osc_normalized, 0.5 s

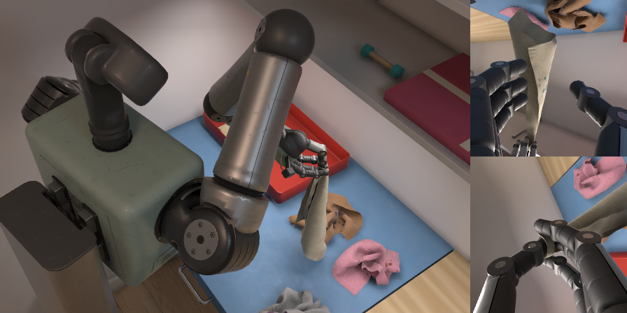R 496 -157 394, 54 -54 -65, -46 46 -76, 0, tips 0 -4 144, 23 -6 144, 0 10 150, -23 -6 143. L 419 -8 192, 64 -67 -37, 73 69 1, 50, tips 0 34 145, 23 -33 147, 0 -33 146, -23 -32 147. Base. Camera -284 -606 1349, 50 47 -73, 69 -73 1

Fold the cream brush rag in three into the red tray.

[-0.030, -0.049, 0.011, 0.000, 0.002, -0.334, 0.99, 0.000, 0.000, 0.000, 0.000, 0.000, 0.000, 0.000, 0.000, 0.000, 0.000, 0.000, 0.000, -0.026, -0.171, -0.034, -0.040, -0.043, 0.158, 0.20, 0.000, 0.000, 0.000, 0.000, 0.000, 0.000, 0.000, 0.000, 0.000, 0.000, 0.000, 0.000, 0.000, 0.000, 0.000]
